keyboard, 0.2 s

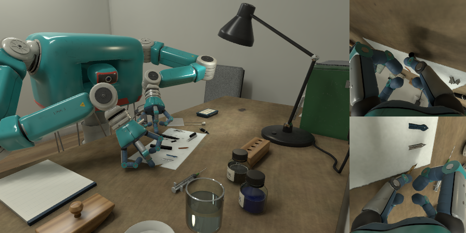R -66 304 533, 55 82 -16, 26 -36 -90, 4, tips 0 1 123, 19 0 91, 0 19 91, -19 0 91. L -68 292 747, 13 72 -68, -14 69 71, 6, tips 0 0 123, 20 0 91, 0 -19 91, -19 0 91. Camera 315, 0 31 95, 100 1 0

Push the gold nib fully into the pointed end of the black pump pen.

R> z5
